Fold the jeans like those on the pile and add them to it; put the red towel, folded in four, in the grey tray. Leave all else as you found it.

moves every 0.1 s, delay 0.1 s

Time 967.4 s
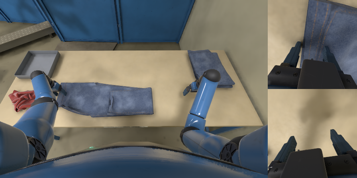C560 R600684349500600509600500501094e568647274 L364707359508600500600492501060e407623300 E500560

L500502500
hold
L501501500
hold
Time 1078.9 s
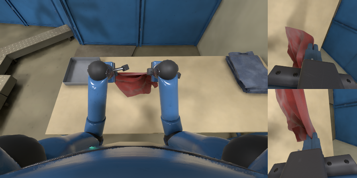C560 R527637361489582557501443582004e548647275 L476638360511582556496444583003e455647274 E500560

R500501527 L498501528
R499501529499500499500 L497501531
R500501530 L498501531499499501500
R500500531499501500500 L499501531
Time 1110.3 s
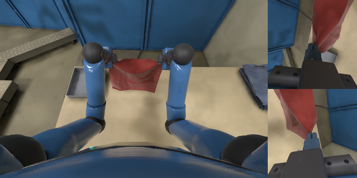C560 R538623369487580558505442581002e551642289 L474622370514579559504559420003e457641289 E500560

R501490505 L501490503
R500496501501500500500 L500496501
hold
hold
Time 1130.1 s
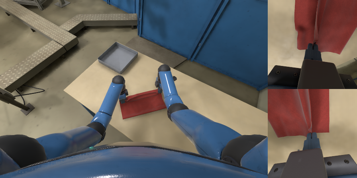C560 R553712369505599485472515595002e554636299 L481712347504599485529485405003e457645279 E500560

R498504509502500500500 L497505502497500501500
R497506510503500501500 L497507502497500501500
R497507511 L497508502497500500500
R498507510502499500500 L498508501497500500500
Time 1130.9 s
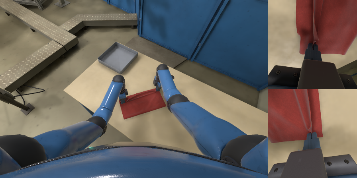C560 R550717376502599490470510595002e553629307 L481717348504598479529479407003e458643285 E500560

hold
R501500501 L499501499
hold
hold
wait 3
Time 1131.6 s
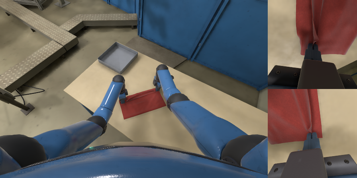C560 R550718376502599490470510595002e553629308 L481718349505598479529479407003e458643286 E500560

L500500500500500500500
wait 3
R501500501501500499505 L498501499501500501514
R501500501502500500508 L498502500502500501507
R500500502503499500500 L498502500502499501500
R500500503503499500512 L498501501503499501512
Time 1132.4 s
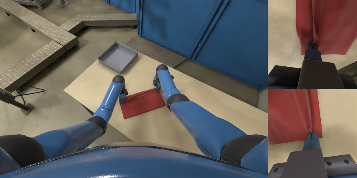C560 R550718376502600491470509595002e553629308 L481718349504598481529480406003e458643285 E500560

R500501503503499500500 L498501502503500501500
R499501503502500500505 L499501503503500501510
R499500502502500500500 L499500503503499501500
R499500503503499500500 L499500503504499501500
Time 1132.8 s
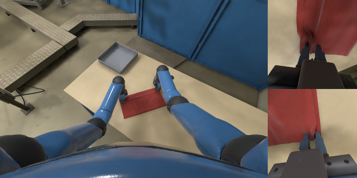C560 R550718378502600495469505595018e553631306 L480719350503599485531485406019e458644283 E500560

R498500503504499501500 L499500505506500501500
R498500505505500501500 L498501507507500501500
R498500505506500501500 L497501508507500501500
R498500506506500501503 L497500509507500501500
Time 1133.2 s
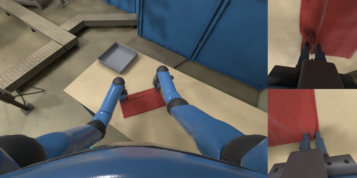C560 R549718380501600502468498595018e553633303 L479719352501600494531494405019e457645280 E500560

R498500507505500501500 L497499510507500502500
R498500508505500501500 L497500510505500501500
R498500508505500501500 L497500510504500501500
R497500507505500501500 L496500510505500501500
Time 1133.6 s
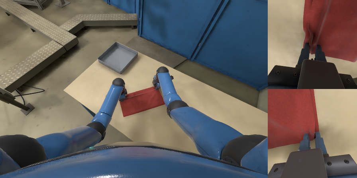C560 R549718383499600509468491594018e553634302 L478719356499600502531502405019e457645279 E500560

R497499507505500501500 L497499509505500501500
R498499506504500501500 L497499508504500501503
R498496505503500501500 L496496508
R498492505 L496492507501500500504
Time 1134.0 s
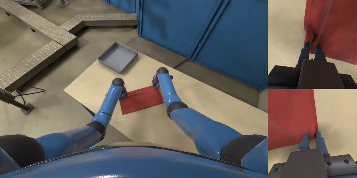C560 R547718386498599516469484594021e553635301 L476719360498600509531509405019e457645279 E500560

R499487504500500500503 L497486506
R499483502500500500505 L498483504500500500504
R500482498499500500500 L499482500
R501482494498500500509 L500481496500500500503
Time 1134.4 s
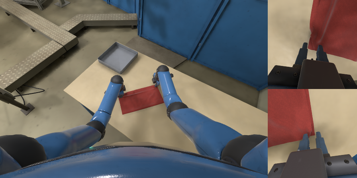C560 R547713387497599517469483593021e553635300 L475713363498600509531510405027e457645280 E500560

R502480491498500499500 L501480492
R503479488498500499503 L502479488500500500503
R504478483497500500500 L503478485
R505476480497500500503 L504477482499500500504
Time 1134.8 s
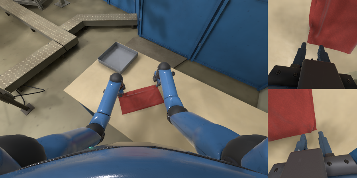C560 R548703383498599514469486594033e554639294 L476703359498599510531510406033e456647275 E500560

R506475477497500499500 L505475478
R506476476 L505475476
R504485484 L503485485
R502495494499500500500 L501496495
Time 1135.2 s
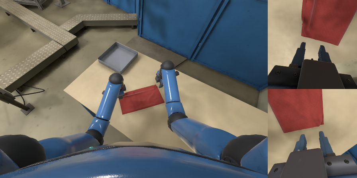C560 R550694374499599511469489594036e554642288 L477694351498600509531510405037e455648270 E500560

L500500500
L500500501500500500500
L500500501
hold
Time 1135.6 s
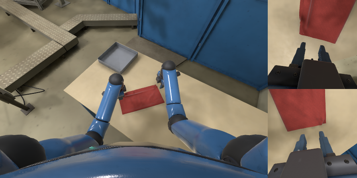C560 R550693372499599510469490594036e555642287 L478693349498600509531509405037e455648269 E500560

B502504497
B505512490
B508521483
B512528477
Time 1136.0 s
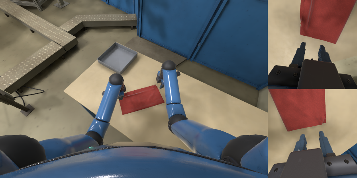C560 R550692373498599510469490594036e552642288 L477692350498600510531510405037e452648271 E500560

B516536472
B519543466
B521548460
B524552456
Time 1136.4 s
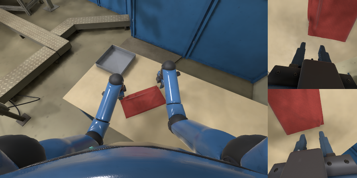C560 R550692373499599510469490594036e553642288 L478693350498600509531510405037e453648271 E500560

B526557453
B528560450
B529561449
B529562449
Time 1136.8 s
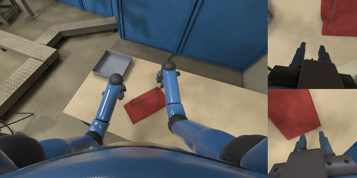C560 R550692373499599510469490594036e554642288 L477693350498600510531510405037e454648269 E500560

R500500501 B529562449
B528561449
B526558452
B524554455
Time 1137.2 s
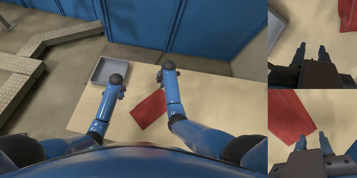C560 R551692373499599510469490594036e555642287 L478693349498600509531509405037e455648269 E500560

B523549459
B520544464
B516537470
B513530475
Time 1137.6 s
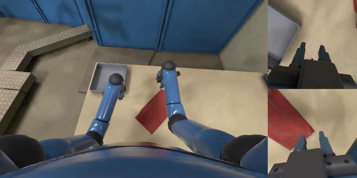C560 R551692373499599510469490594036e555642287 L478693349498600509531509405037e456648269 E500560

B510522481
B506515488
hold
hold
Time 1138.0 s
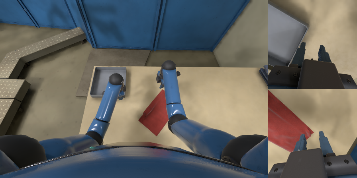C560 R551692372499599510469490594036e555642287 L478693349498600509531509405037e456648268 E500560

hold
hold
hold
hold
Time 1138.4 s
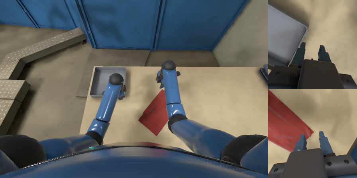C560 R550692373499599510469490594036e554642288 L477693350498600509531510405037e454648269 E500560

R499500489500503500500 L502500499500503500500
R500500476500506500500 L506500496500506500500
R500500465500509501500 L509499493500509500500
R499500457500511501500 L512499491500511500500
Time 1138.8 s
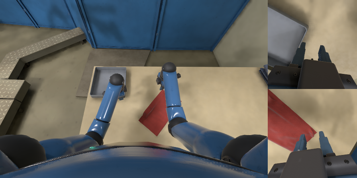C560 R551693367499599510473490596036e555644282 L479693348498600509527509404037e456648268 E500560

R499501452500513501500 L514501489500513500500
R498502450499515501500 L515502488500515500500
R497503450499515500500 L516502487499515499500
R497503452499515500500 L517502486499515499500
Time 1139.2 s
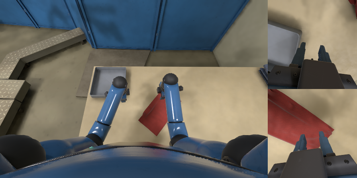C560 R550693345500599510495490599036e555651258 L486693344500600509505509401037e455649265 E500560

R497503455499515501500 L518503485500515500500
R497504457499515501500 L518504484500515500500
R496505459499515501500 L518504483499515500500
R496505461499515501500 L519504482499515500500
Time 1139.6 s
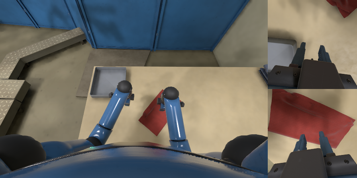C560 R549694328501600510515490598036e557651244 L492695338503600508485509402037e456650263 E500560

R495506463499514501500 L519505481500515499500
R494506465500515501500 L519506481500515499500
R493507467500515501500 L520506481500515500500
R492508470499514501500 L521507480499515500500
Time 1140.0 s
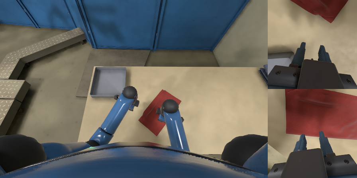C560 R546697309502600509540491591036e562648225 L502697329505600507460508409037e456650259 E500560

R492512473499514501500 L521512479499514499500
R492517475500513500500 L521517479500512499500
R493522478500511500500 L520522479500511500500
R494524482500509501500 L519524479500510500500
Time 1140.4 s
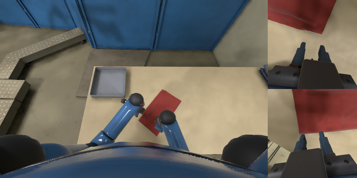C560 R543702299503600508556492582036e566645218 L510702321506600506444508417037e455650257 E500560

R495521486500508501500 L515521482500508499500
R496516490500506500500 L511516487500505499500
R498509495 L506509493500503500500
hold
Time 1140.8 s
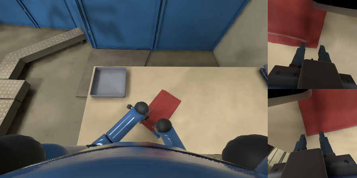C560 R541712292504600507566492575036e571643216 L517712313507600505434508425037e455651255 E500560

hold
hold
R500503500 L500502500
R499506499500501500500 L500506500
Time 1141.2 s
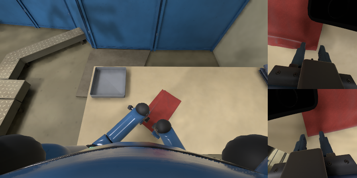C560 R541712292504600507566492575036e571643216 L517712313507600505434508426037e455650255 E500560

R499507499 L500507499
R500507499499500500500 L499507499
R500507499 L499507499
R499507499 L500507500
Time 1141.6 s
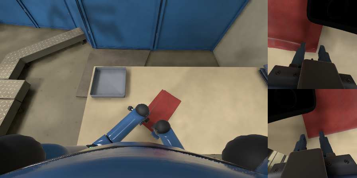C560 R541715292504600507567492574036e571644216 L517715312507600505434508426037e455650255 E500560

R499507499500501500500 L500507499
R500506499 L500506499
R500504499
hold
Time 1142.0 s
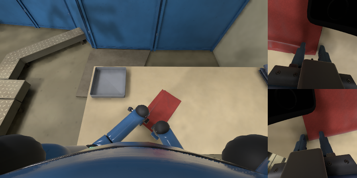C560 R540718291504600506567492574036e571644217 L517718312507600505434508426037e455650255 E500560

L500500500
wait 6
L500500500
R500501500 L500501500
R500502500
R500503500 L500501500
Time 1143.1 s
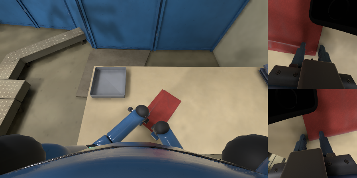C560 R540719291504600506567492574036e571644217 L517719312507600505434508426037e456650255 E500560

R500503500
R500502500 L500501500
R500503500
L501501500
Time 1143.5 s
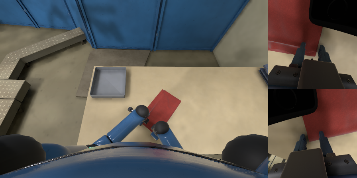C560 R540719291504600506567492574036e571644217 L517719312507600505434508426037e456650255 E500560

hold
L500501501
R500502500
hold
L500501500
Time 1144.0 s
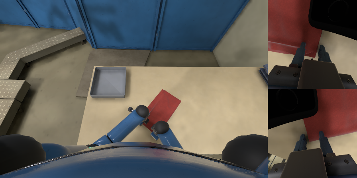C560 R540719291504600506567493574036e571644217 L517719312506600505434508425037e456650255 E500560

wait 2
L500501500500501500500
R500502500500500499500 L500501500501501501500
R500503500500500499497 L500501501501501501496
hold
R501503501 L500502501
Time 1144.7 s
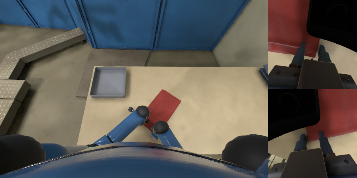C560 R540719291505600506567492574036e571644218 L517719312505600506433508426037e456650256 E500560

hold
R501502501 L501501502501500500497
L501501502501500500490
R501503501501500499496 L501502501500500500497
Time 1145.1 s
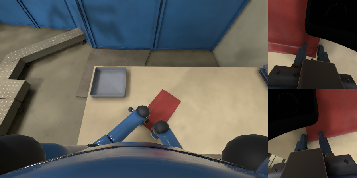C560 R541719292505600506567493574033e571644218 L518719313505600506433508426024e456650256 E500560

R502503502 L500502501500500500506
hold
hold
hold
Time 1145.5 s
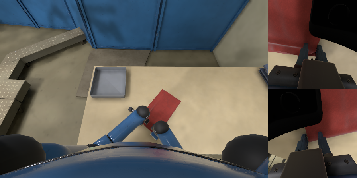C560 R541719292505600506567492574030e571644218 L518719313506600507433509426028e456650256 E500560

L500502500
R502503502500500499497 L500503500500500500497
hold
hold
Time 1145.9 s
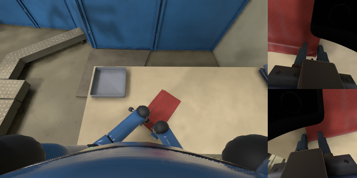C560 R540719292505600505567493574030e571644218 L518719313506600506433508426029e456650256 E500560

R502503502501500499496 L500502500500500500497
L500502500500500500497
R502502502501500499497 L501502501500500500497
hold
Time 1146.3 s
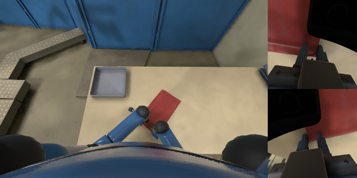C560 R541719292505600505567493574027e571644218 L518719313506600506433508426026e456650256 E500560

R502503502 L501503502
R502503502501500499497 L501503502500500500497
L502502502
R502503503500500500497 L501502501500500500497
